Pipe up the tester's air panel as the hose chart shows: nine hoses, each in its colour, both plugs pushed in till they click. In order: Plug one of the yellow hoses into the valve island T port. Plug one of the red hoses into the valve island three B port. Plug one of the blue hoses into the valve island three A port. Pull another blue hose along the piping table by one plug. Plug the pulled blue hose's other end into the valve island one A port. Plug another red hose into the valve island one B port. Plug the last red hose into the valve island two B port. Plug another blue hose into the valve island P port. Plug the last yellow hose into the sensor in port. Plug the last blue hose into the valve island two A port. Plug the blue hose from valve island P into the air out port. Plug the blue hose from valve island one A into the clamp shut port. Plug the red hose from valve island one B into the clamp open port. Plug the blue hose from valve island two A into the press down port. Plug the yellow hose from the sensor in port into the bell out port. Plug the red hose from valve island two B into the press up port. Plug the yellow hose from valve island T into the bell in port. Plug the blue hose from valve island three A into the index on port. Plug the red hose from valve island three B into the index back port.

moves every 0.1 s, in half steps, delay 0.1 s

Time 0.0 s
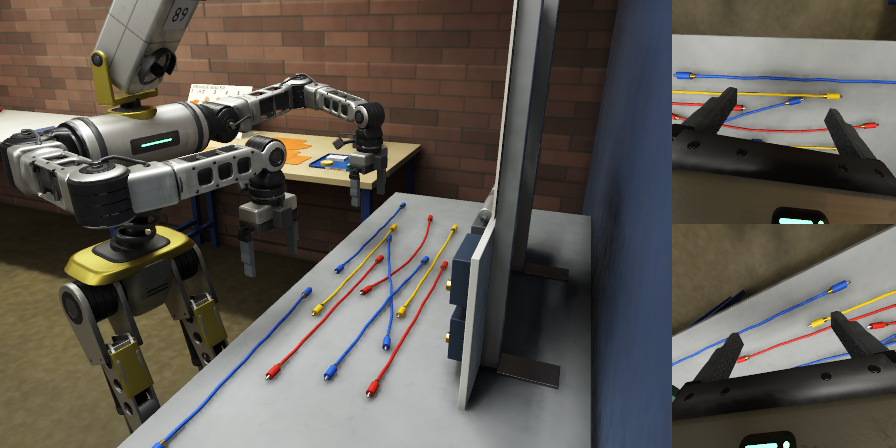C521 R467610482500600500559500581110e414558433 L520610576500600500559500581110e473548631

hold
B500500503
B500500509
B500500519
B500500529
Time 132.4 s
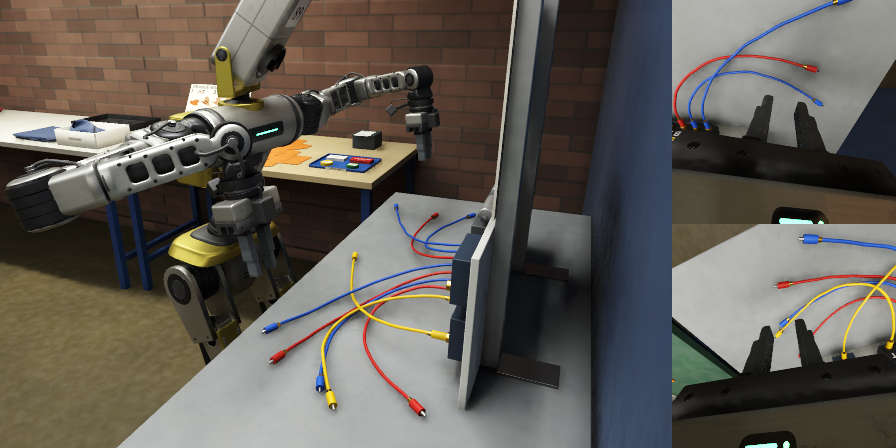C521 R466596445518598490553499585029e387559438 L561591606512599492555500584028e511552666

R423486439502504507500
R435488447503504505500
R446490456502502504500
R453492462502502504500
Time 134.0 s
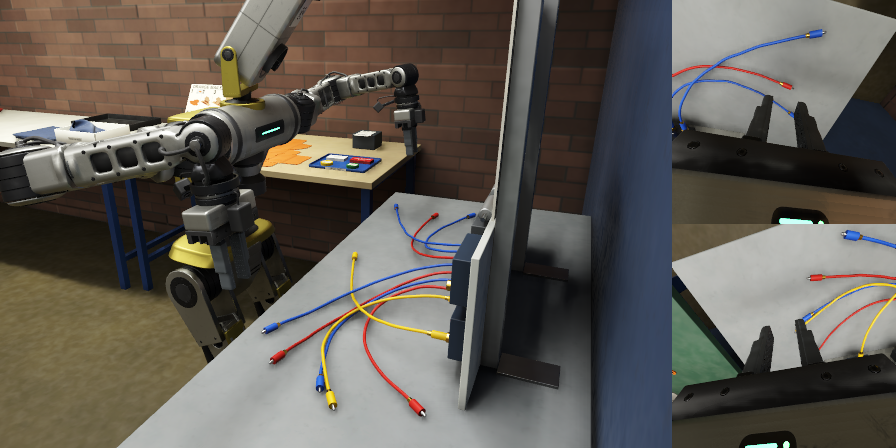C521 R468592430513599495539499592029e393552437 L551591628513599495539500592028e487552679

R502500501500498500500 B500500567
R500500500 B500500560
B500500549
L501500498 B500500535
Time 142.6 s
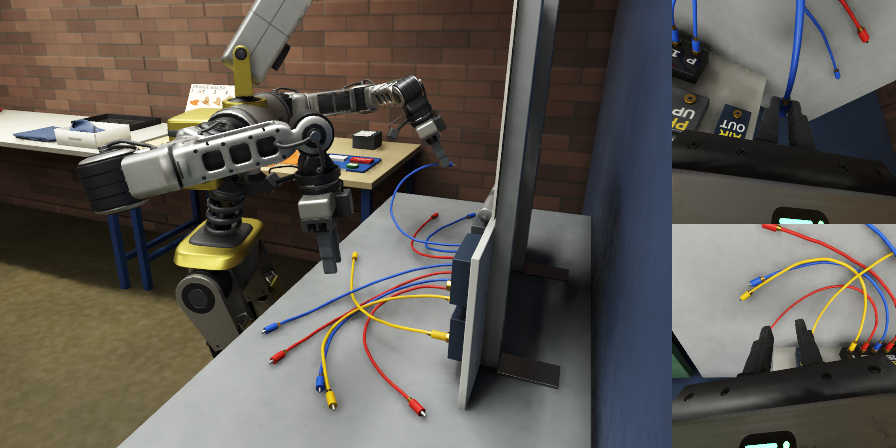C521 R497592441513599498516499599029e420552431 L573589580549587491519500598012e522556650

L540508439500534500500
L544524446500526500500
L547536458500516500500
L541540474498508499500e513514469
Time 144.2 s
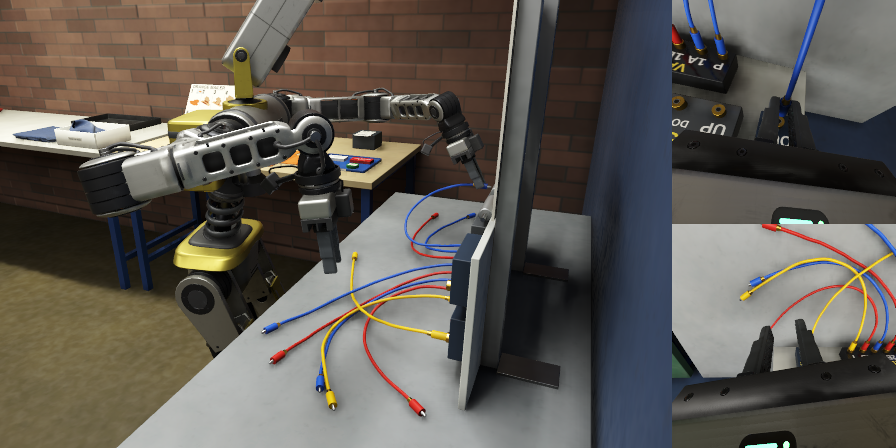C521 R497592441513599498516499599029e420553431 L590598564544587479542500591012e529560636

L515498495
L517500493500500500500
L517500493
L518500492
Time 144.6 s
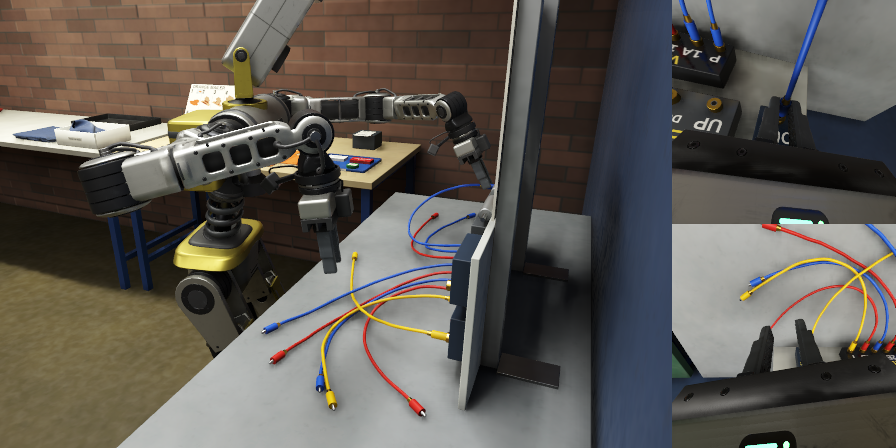C521 R497592441513599498516499599029e420553431 L594598562544587479542500591012e530560632

L521500491498500496500
L525500490
L528500490497500492500
L523500491
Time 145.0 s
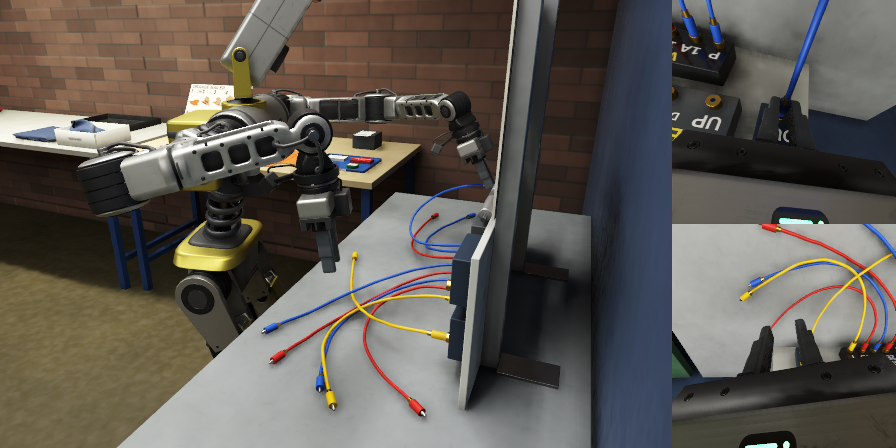C521 R497591441514599498516499599029e420553431 L596598561544588479543500590012e530560630

L519500493497500495500
R503502497 L510500495498500499500
L501500498500500500500
R504502498 L499500502
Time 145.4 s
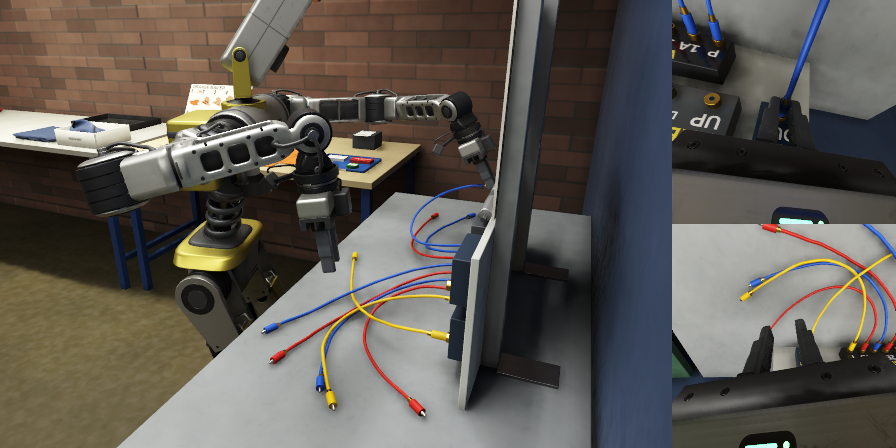C521 R497591441514599498516499599029e420553431 L596598561544588480542500591012e530560630

L496500502
L496500502
R499500502
hold
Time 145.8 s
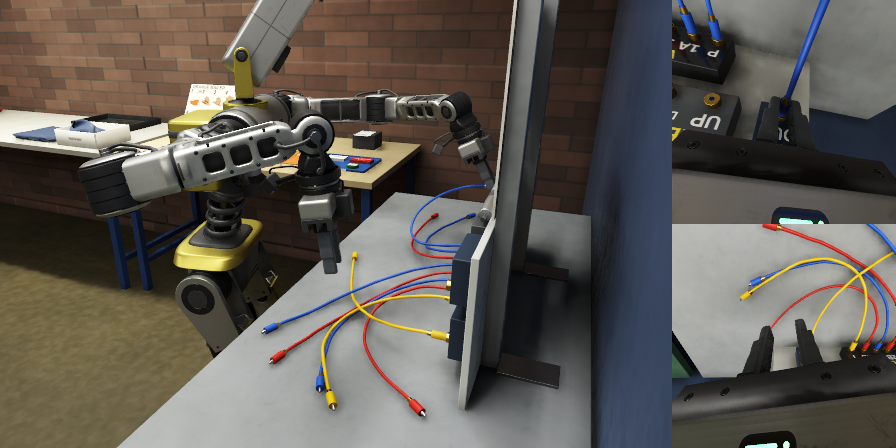C521 R497592440513599498516499599029e420553431 L596598561544587479543500590012e530560631

hold
L496500502500500503516
hold
L499500502500498500500
hold
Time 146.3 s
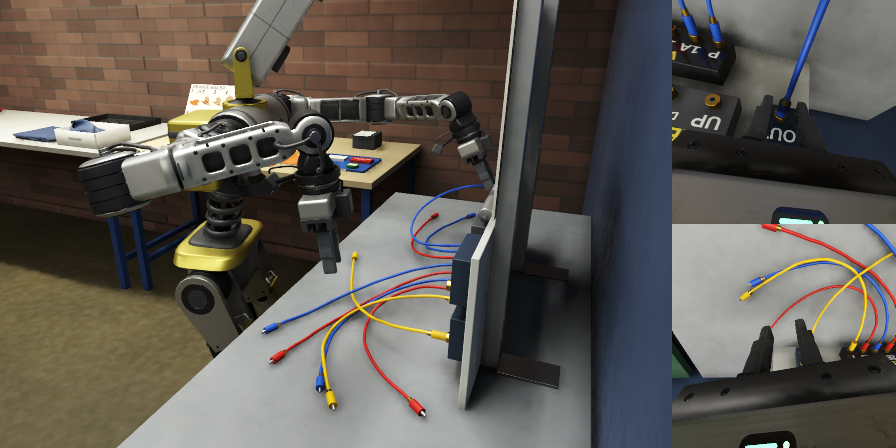C521 R497592441513599498516499599029e420553431 L596598562544588479543500590028e530560631

L496496502
L485474508
L471452515500496500500
L453446523500482500500
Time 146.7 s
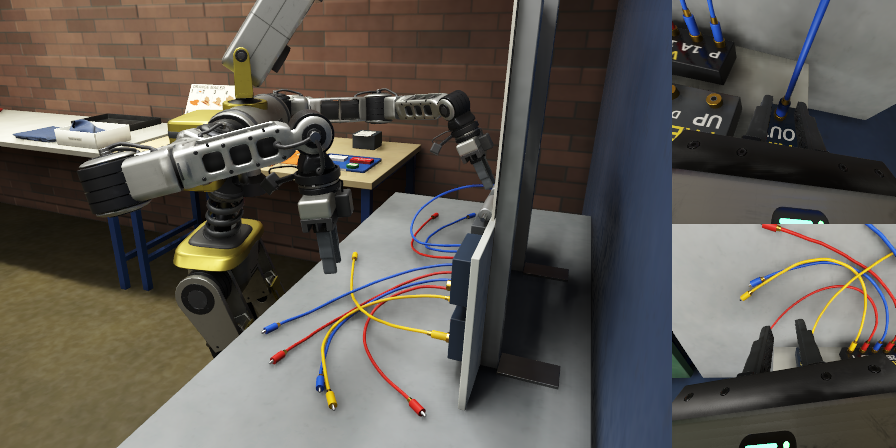C521 R497592441513599498516499599029e420553431 L594594563544587480541500591028e529558634

L444454531500470500500e489470531
L452466538500464500500
L466480542500462500500
L484496547502462501500
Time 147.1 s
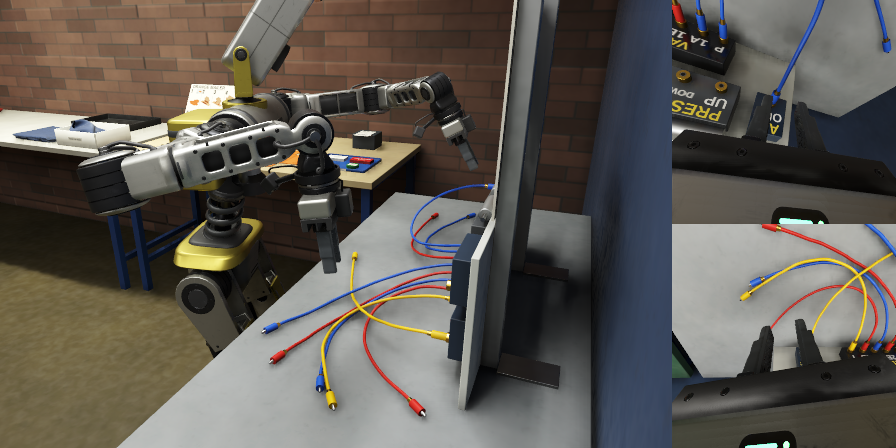C521 R497592441513599498516499599029e420552431 L583586570548587489521500598028e527553640

L498506551502462501500
L511514560500462500500
L520520562500464500500
L526524565503464500500
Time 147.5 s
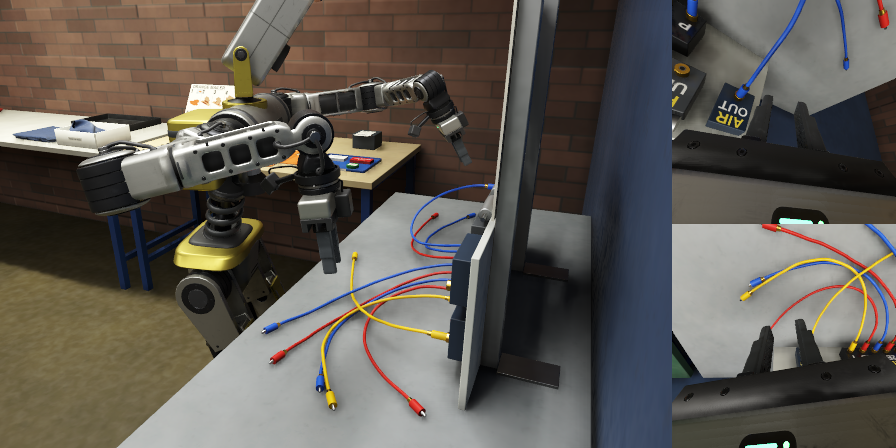C521 R497592441513599498516499599029e420552431 L583587579549587502496500600028e526554643

L527526566501462498500e494504513
L527528566500462500500
R500500500 L526532568500464500500
L528544569501464498500
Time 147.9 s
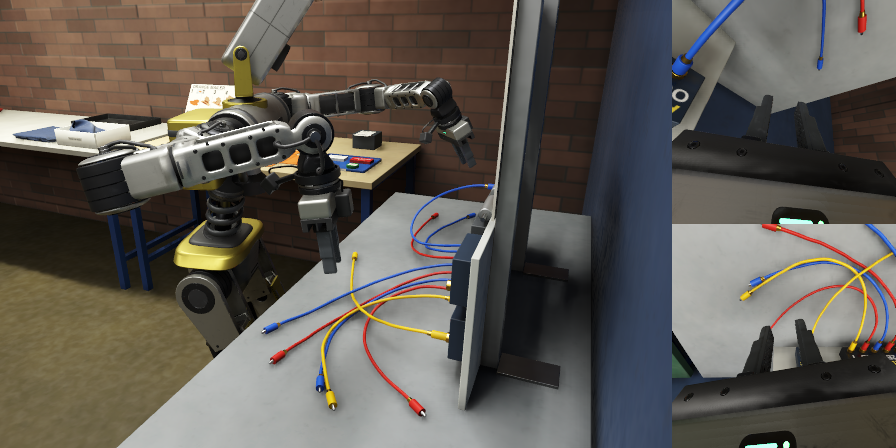C521 R497592441513599498516499599029e420552431 L590593595546587517466500594028e525556646

L526554568501466498500
L524564561500472500500
L521572552500480500500
L517580541500488500500e495528506
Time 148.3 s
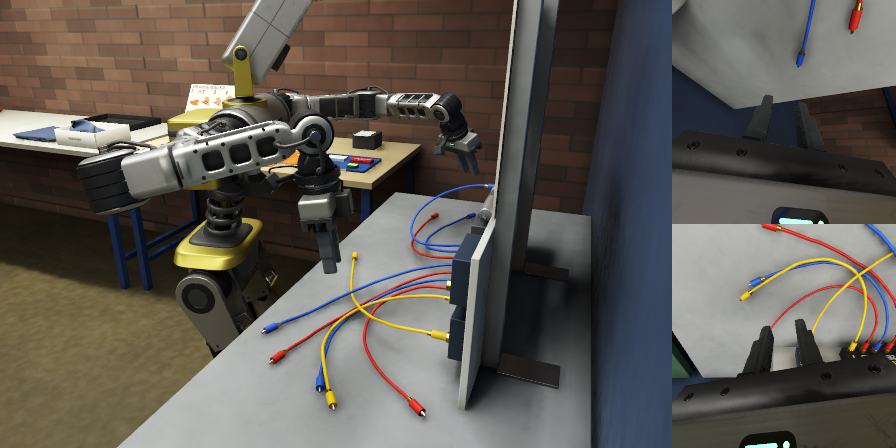C521 R497592441513599498516499599029e420552431 L594603608542587527447500585028e524560647

L515582532501494498500e495528503
L512582526e495530503
L510580522e496530502
L508566518
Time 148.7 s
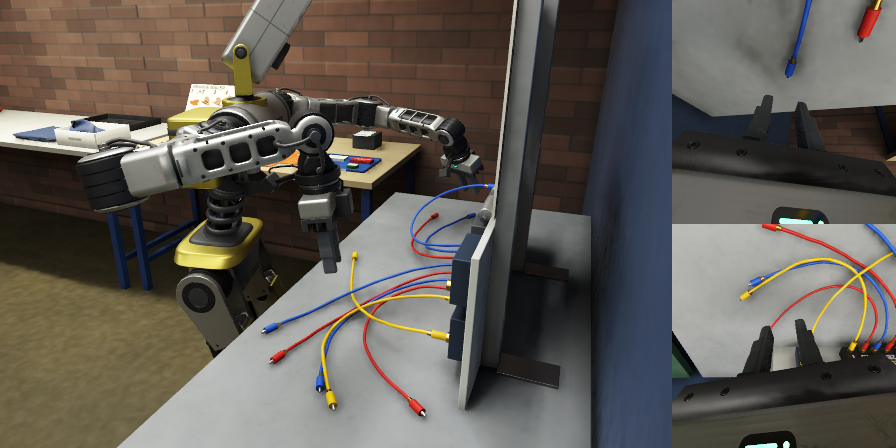C521 R497592441513599498516499599029e420552431 L598623616540587530442499581028e523568648

L505546510
L500524506
hold
hold
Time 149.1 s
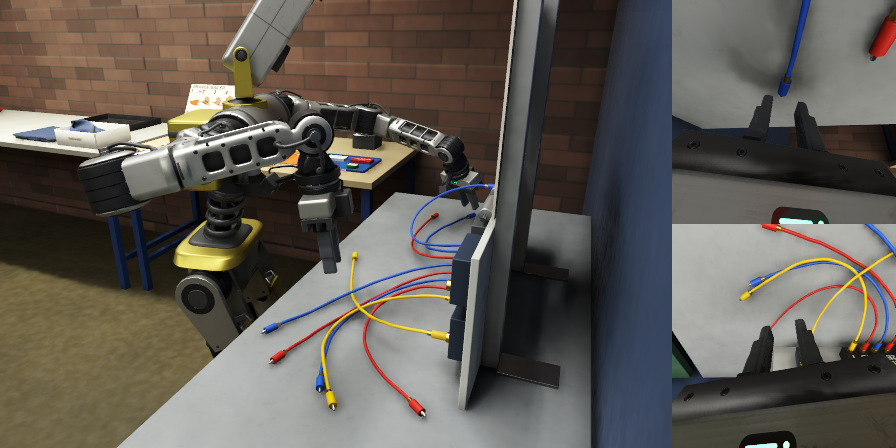C521 R497592441513599498516499599029e420552431 L599631618541587529442499582028e522571648

hold
hold
hold
L501498498
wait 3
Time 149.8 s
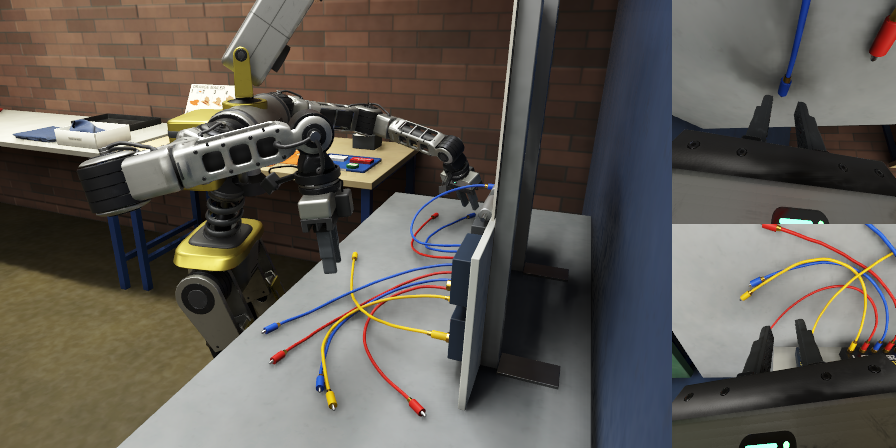C521 R497592441513599498516499599029e420552431 L599631618541587529442499582028e522571648

L503512500
L504524498
L501532498
L501530498497502500500
L500522500
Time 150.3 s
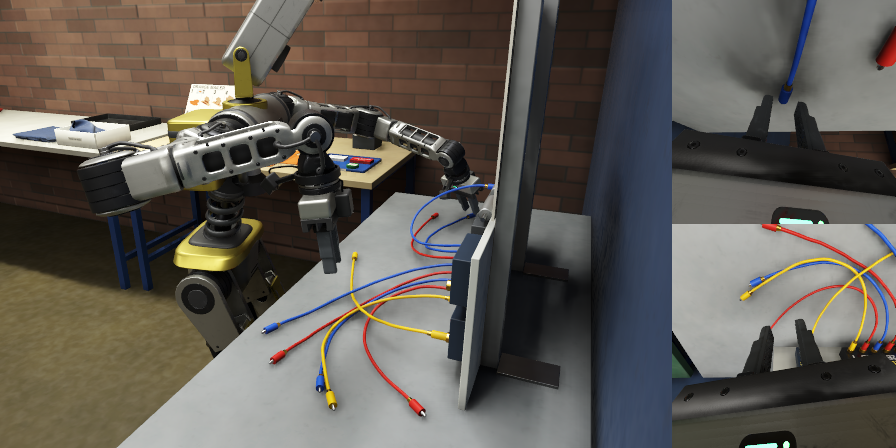C521 R497592441513599498516499599029e420552431 L599636618541587529442499582028e522574646

L500514500500500500500
L500508500
L500506500
L500502500
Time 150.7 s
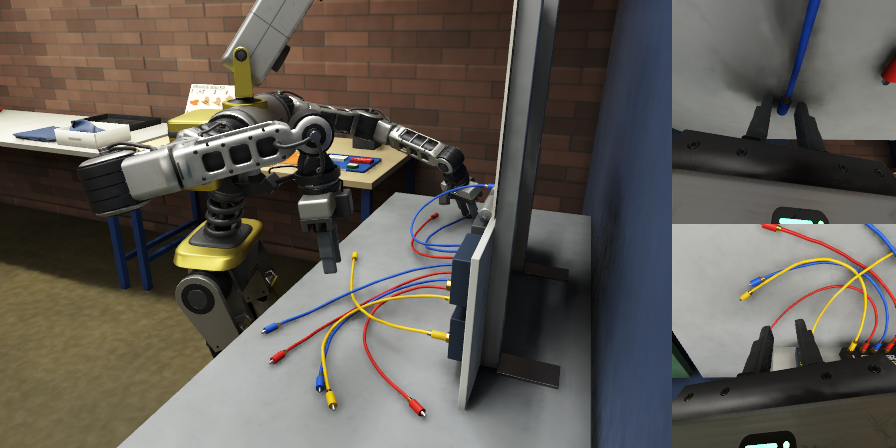C521 R497592441513599498516499599029e420552431 L600639618541587529443500582028e522575646

hold
L500500500500500500472
hold
hold
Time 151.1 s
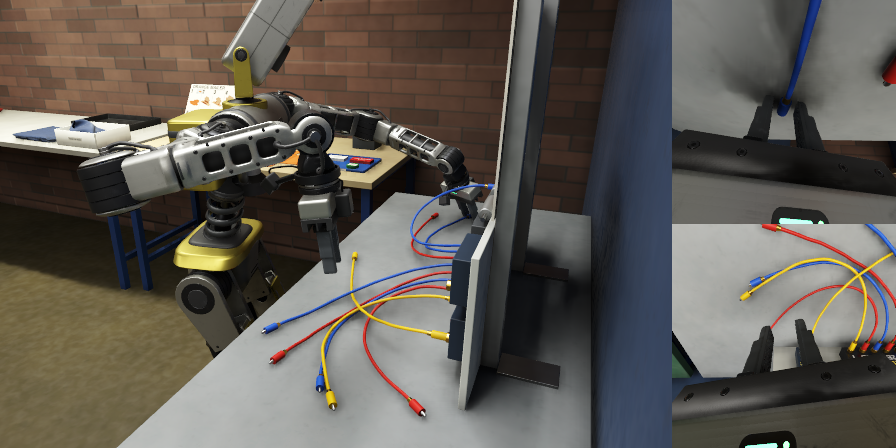C521 R497592441513599498516499599029e420552431 L600639618541587529443500582012e522575646

hold
L498496499
L492474493
L481450491499502502500
L449446498499508504500
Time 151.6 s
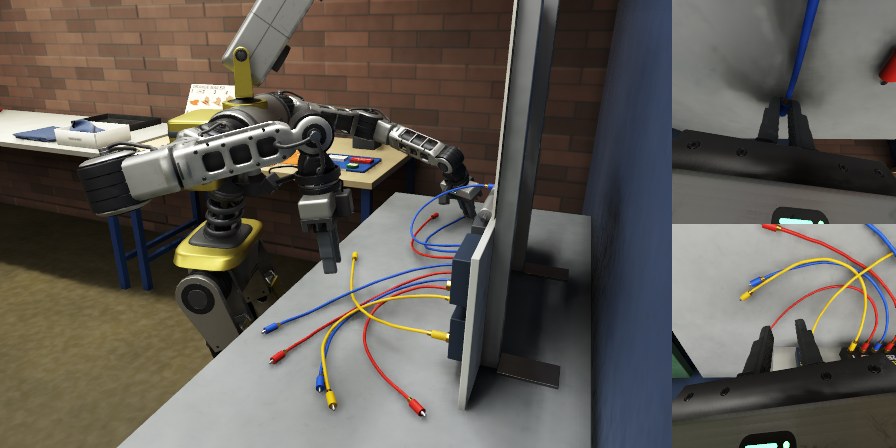C521 R497592441513599498516499599029e420552431 L599635617541587528443500582012e522573648

L417452510496512507500e461468569
L399460516496514510500
L396464516496516510500
L396466508496518510500
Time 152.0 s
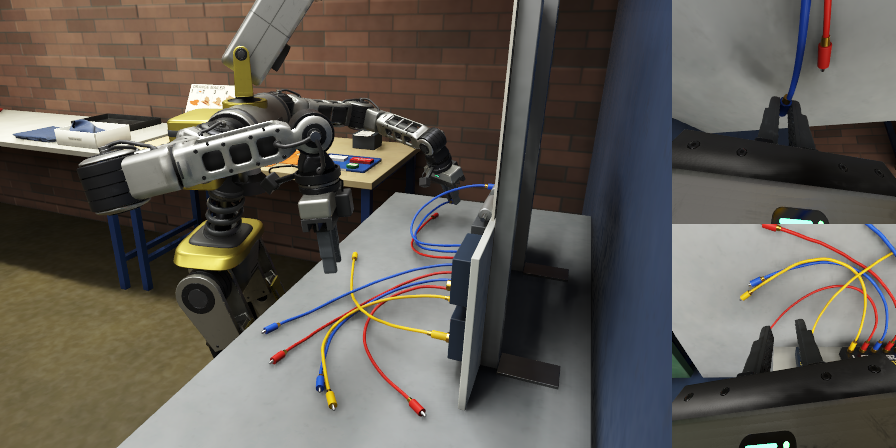C521 R497591441513599498516499599029e420552431 L584626618539589524449499586012e515568659

L395464496497518513500
L398464478497518513500
L405464457497518513500
L416466438497516513500e508482497
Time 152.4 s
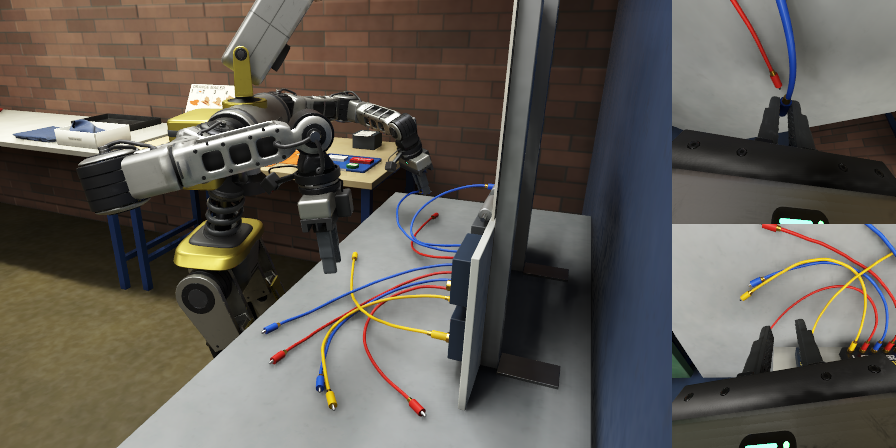C521 R497592441513599498516499599029e420552431 L559617616535593516463498593012e504564670

L426466423496516510500
L433468413496516510500
L438468409496518510500
L439468408496518510500
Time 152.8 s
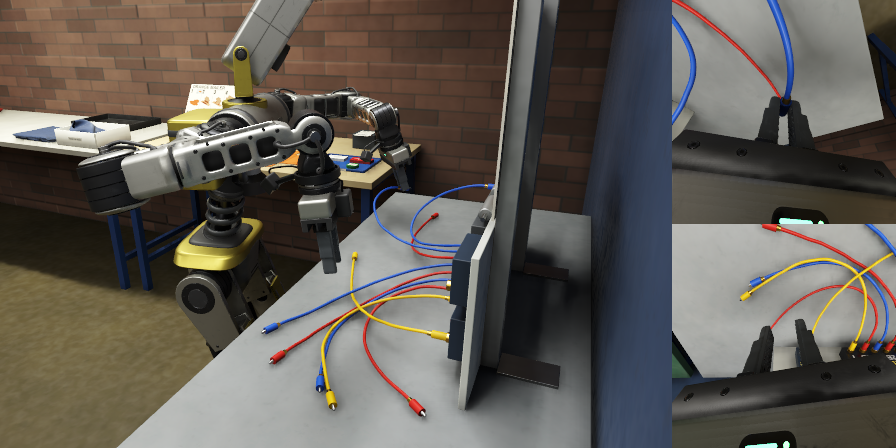C521 R497592441513599498516499599029e420552431 L545611602530595510473498596012e509562666

L442468408496516510500
L449470403496516507500
L460470399496518505500e554482410
L477470395496520502500e546466405
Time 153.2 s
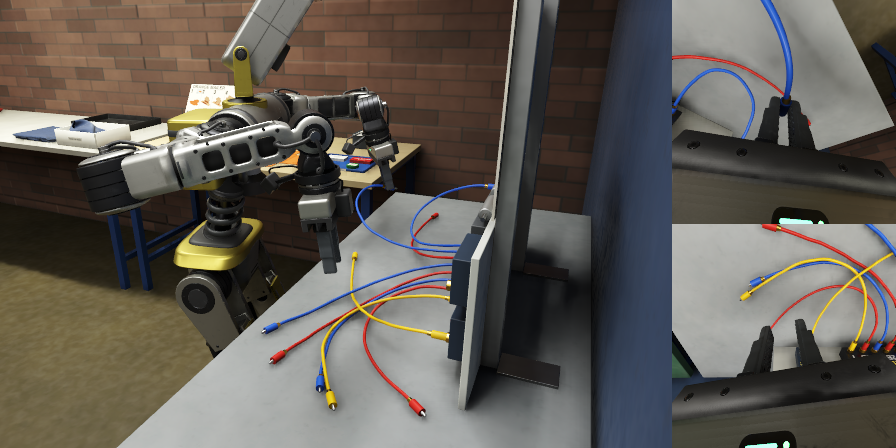C521 R497592441513599498516500599029e420552431 L532604580525597504487499599012e524560646

L495472393497522497500e538458404
L515474391497524492500e529462406
L528478392496524489500
L536478394496524486500
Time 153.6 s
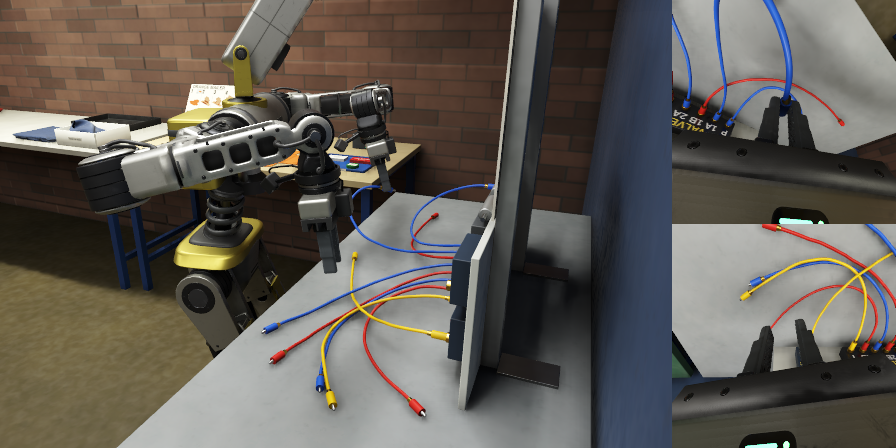C521 R497592441513599498516500599029e420552431 L531598560527596499501501600012e530553631

L541478395495524485500
L541478395496526483500
L541478395496526483500
L542478393496524483500e493482423
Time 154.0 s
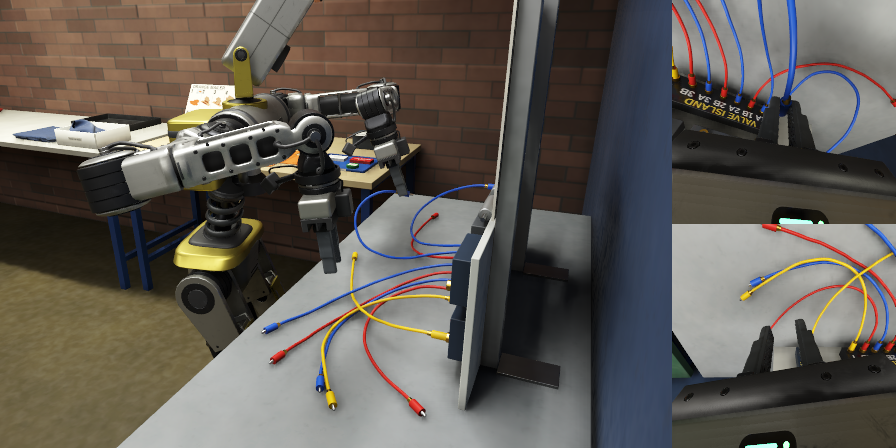C521 R497592441513599498516500599029e420552431 L540593534537593491521502598012e532550608

L542480396496524486500e490490426
L543486402496522486500e488502429
L545498412498520487500e487514436
L548516433498514490500e488516453
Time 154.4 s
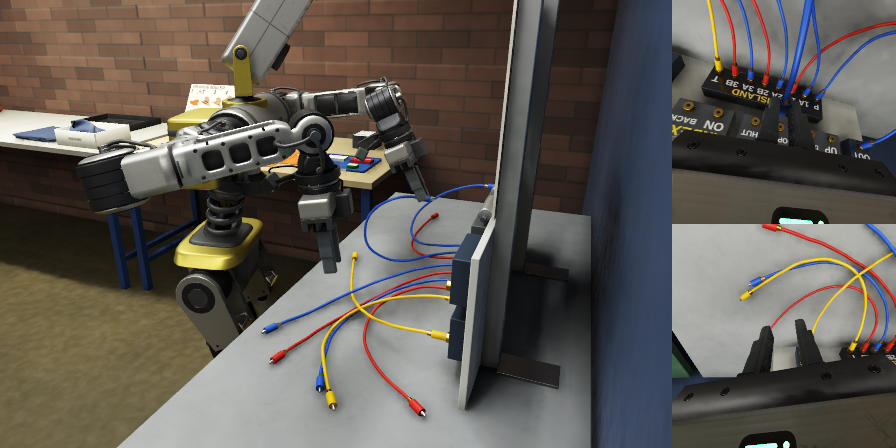C521 R497592441513599498516499599029e420552431 L547590515542589483535501594012e530548596

L549532455
L546538474497502497500
L536534483
L519522493
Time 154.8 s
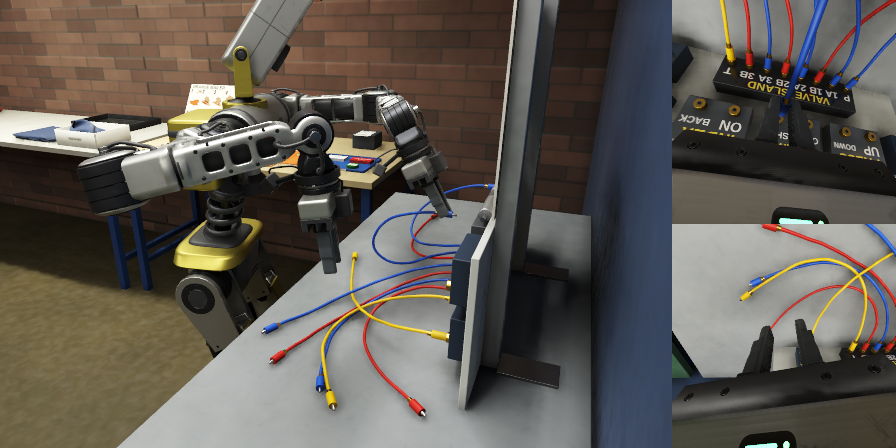C521 R497592441513599498516499599029e420552431 L557596503545587479541500591012e528553586

hold
hold
hold
L502500501
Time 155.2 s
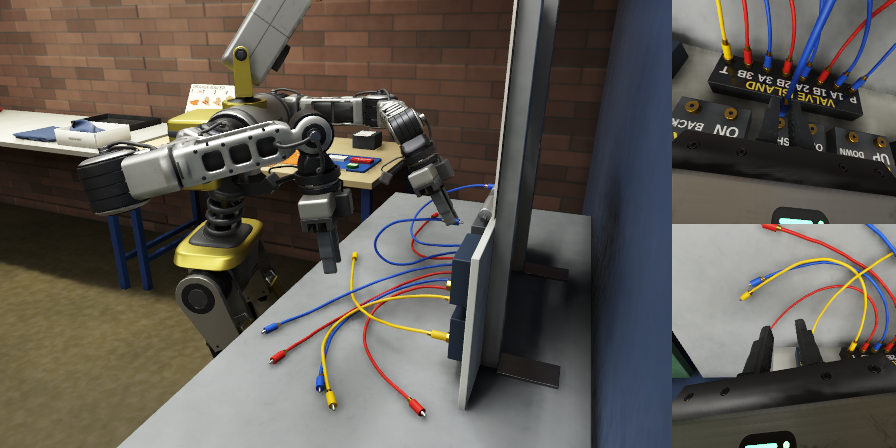C521 R497592441513599498516499599029e420552431 L559598503545587479541500591012e527554586

hold
L507500498502500501500
L517502496502500504500
L524502494
L525502493500502503500
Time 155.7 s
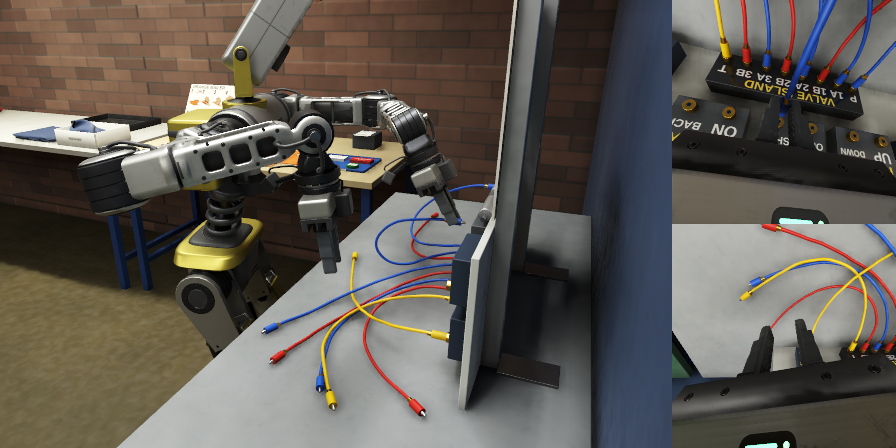C521 R497592441513599498516499599029e420552431 L561598502544587480541500591012e527554585

L519502493
L517500493
L515500492
L515500492
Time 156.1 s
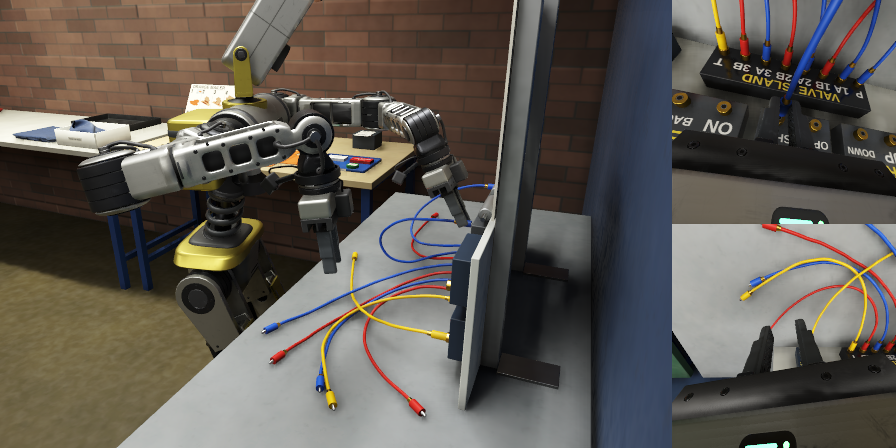C521 R497592441513599498516499599029e420552431 L566598501543588480542501591012e526555582

L515500492
L521500491
L525500490497498495500
L529500488
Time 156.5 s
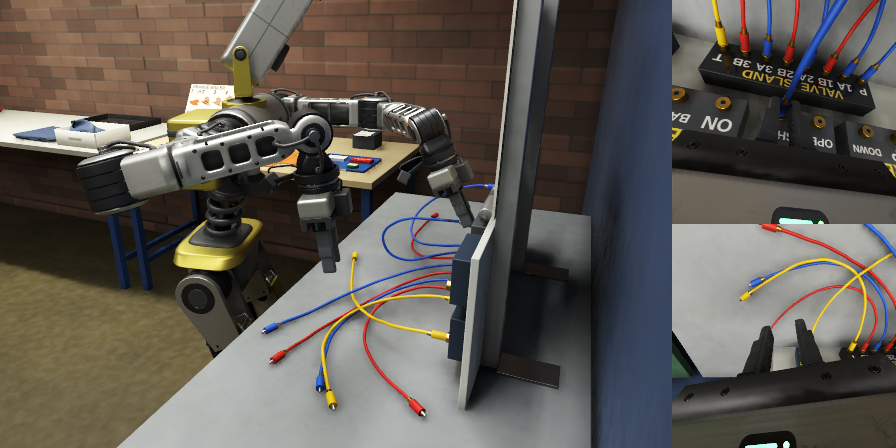C521 R497591441514599498516500599029e420552431 L567598500542589480542500591012e525555580

L530500489497500492500
hold
L518500494497500495500
L510500498497500497500
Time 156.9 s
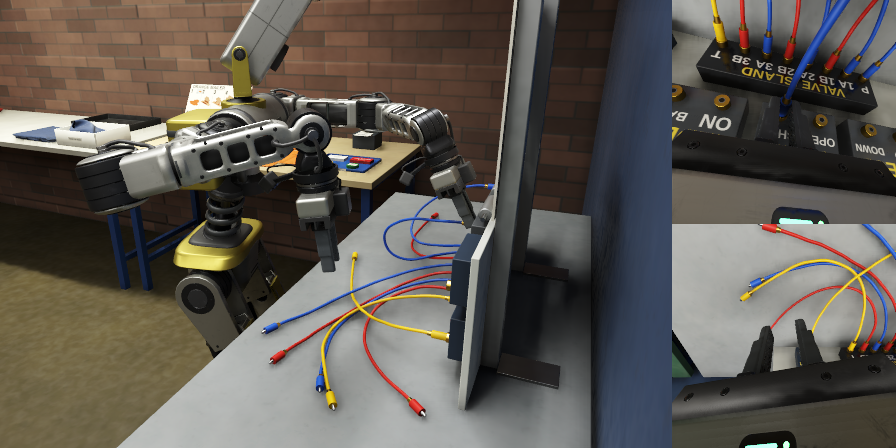C521 R497591441514599498516500599029e420552431 L568598499542589481542500591012e524555578

L503500500498500499500
L500500503
L499500502
hold
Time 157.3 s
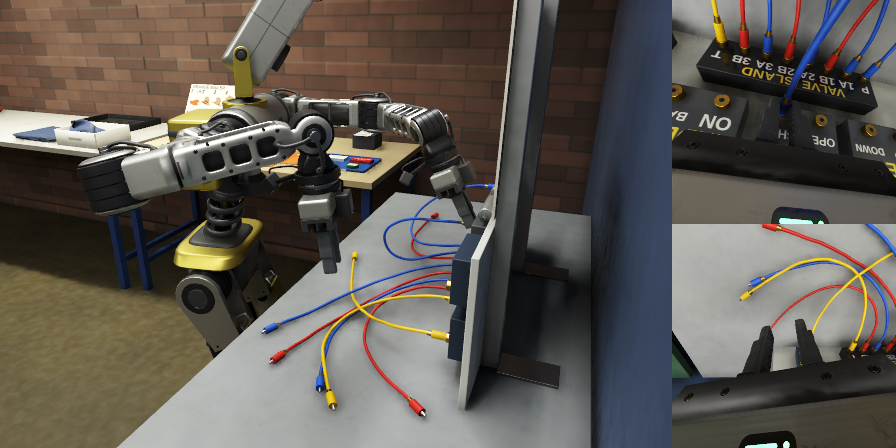C521 R497592440513599498516499599029e420552431 L568598499543588480542500591012e525555580

hold
L499500502500500500516
hold
hold
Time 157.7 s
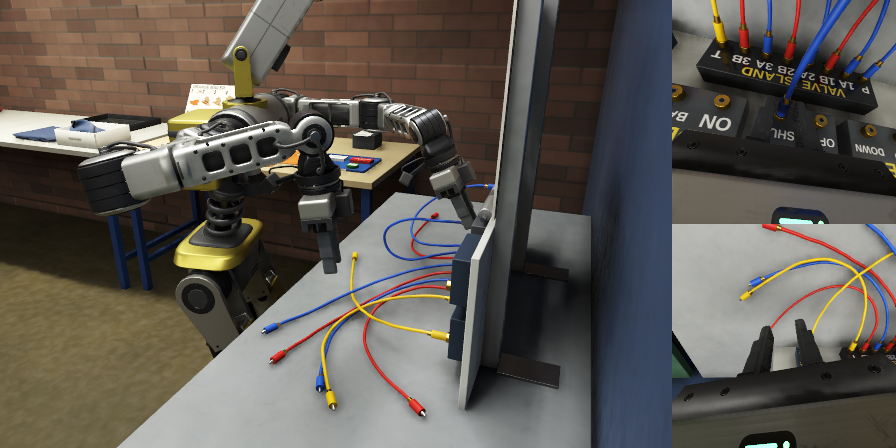C521 R497592441513599498516499599029e420552431 L568598500543588480542500591028e525555580

hold
L492486503
L481464510500498500500
L462446520500492500500e507462519
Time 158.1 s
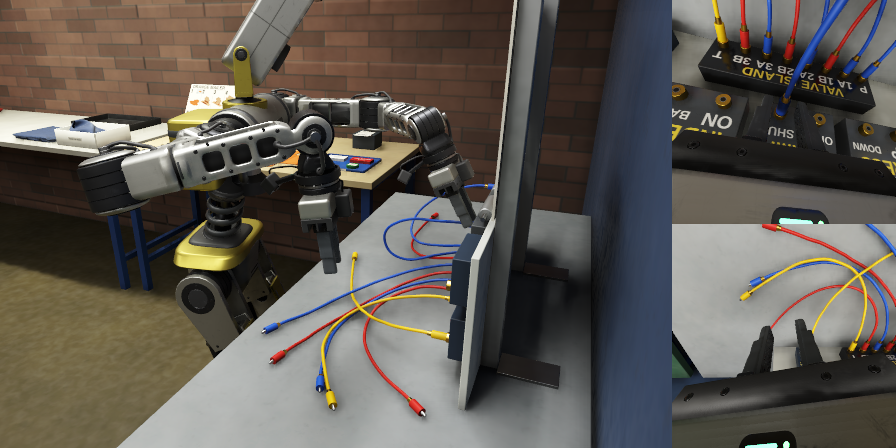C521 R497592440513599498516499599029e420552431 L567596500543588480542500591028e525555580

L438442531500480500500
L437452549500470500500
L454470566502464501500
L478488584503462500500
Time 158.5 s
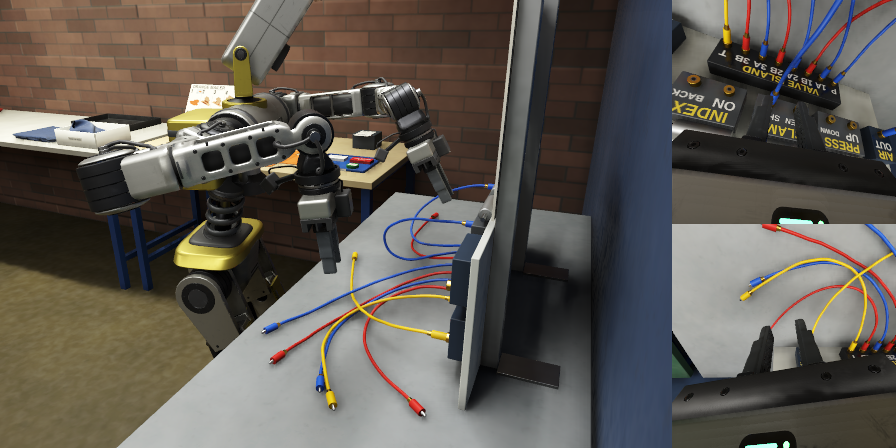C521 R497592441513599498516499599029e420552431 L555585510546588488523501597028e527546588

L498504597501462498500
L513512607500462500500e518502571
L521516611502462501500e514502576
L522516612503462500500e510504574
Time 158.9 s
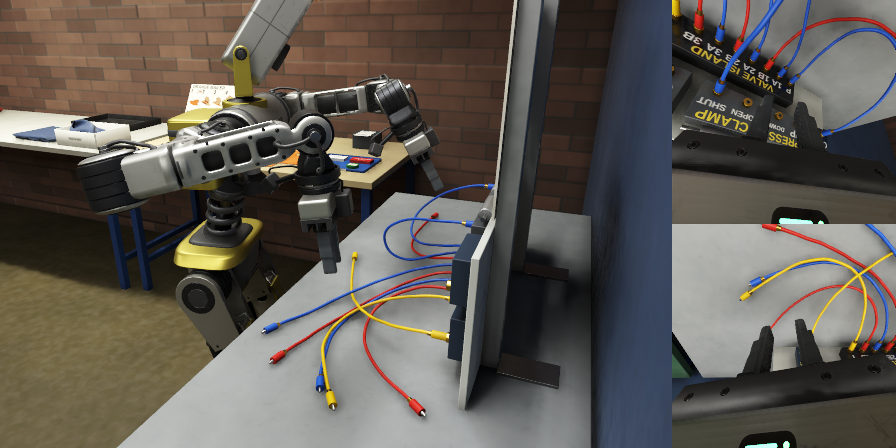C521 R497591441513599499516499599029e420552431 L555586529548588500500500600028e530547599

L522516612503462500500e504496578
L522516612500462500500e499484578
L521516611500462500500
L519516609501462498500e491490572
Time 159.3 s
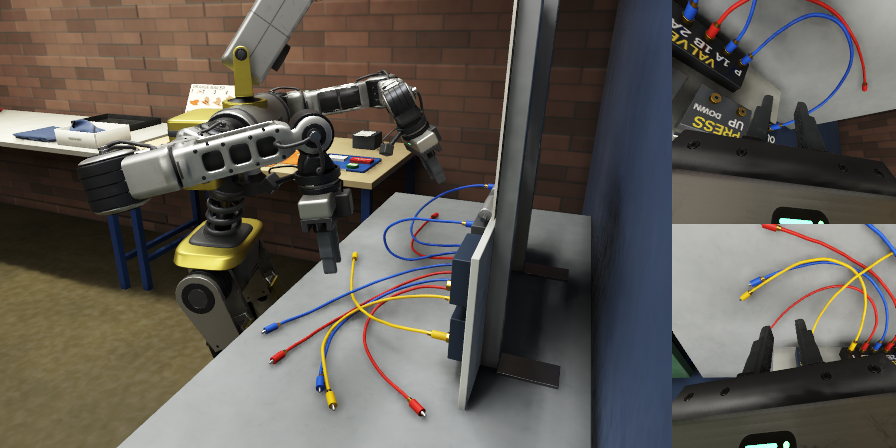C521 R497591441513599499516499599029e420552431 L560589553547587513472500596028e531545615

L521516608503462500500e487486570
L521514608502464501500e485494566
L519516609500464500500e484510568
L519518609501464498500e482514564
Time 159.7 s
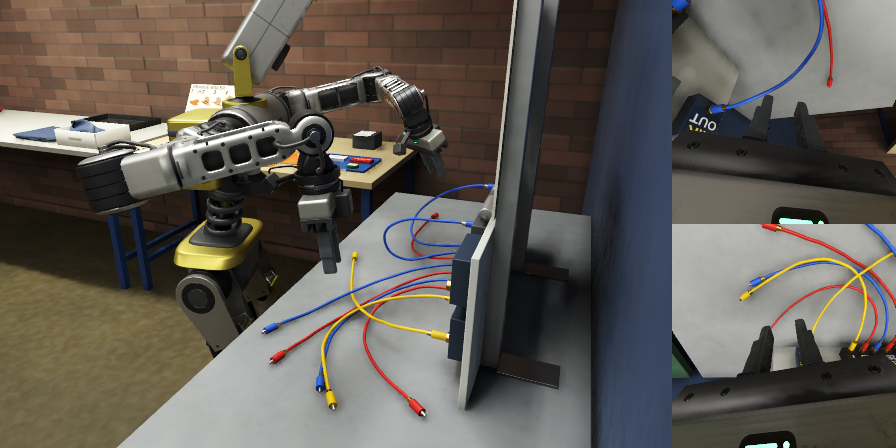C521 R497592441513599498516499599029e420552431 L565593576541587526447500585028e529544631

L518520605501464498500e479512561
L517528599500466500500e478514555
L515538592500470500500
L515548584501476498500
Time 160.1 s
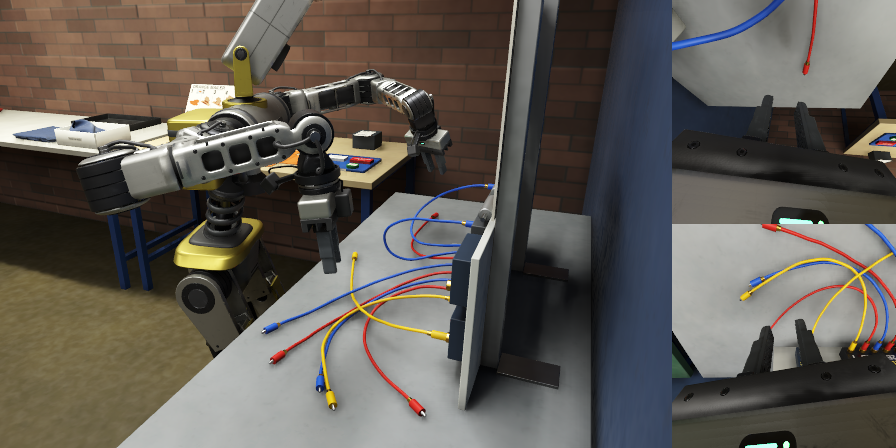C521 R497591441514599498516499599029e420552431 L569599600533587537425500567028e523548647

L512558571503482500500
L511568557500486500500
L509576542500492500500
L507582532
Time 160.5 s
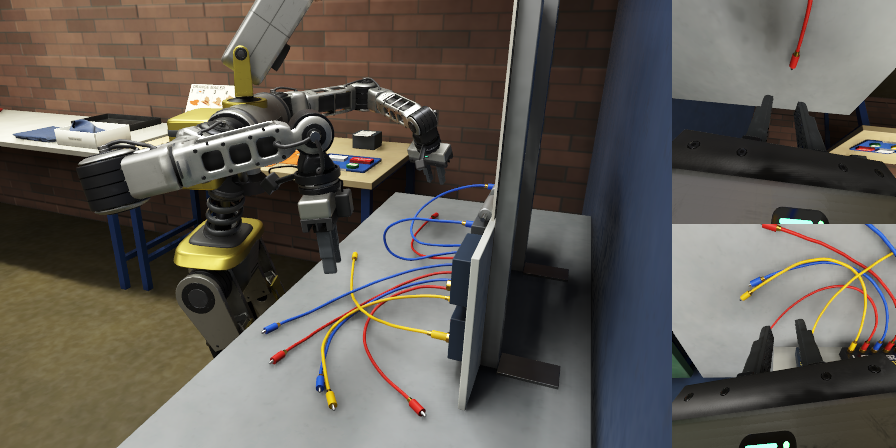C521 R497592441513599498516499599029e420552431 L571613613529587541419500558028e520555653

L506584526
L504576522
L503558515
L501536511
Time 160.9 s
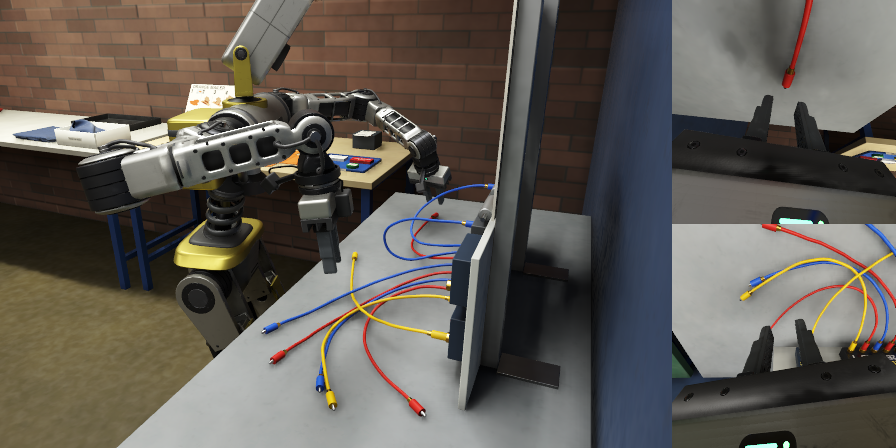C521 R497592441513599498516499599029e420552431 L572629618529587541419500558028e519562655

L500516506
hold
hold
L500512497
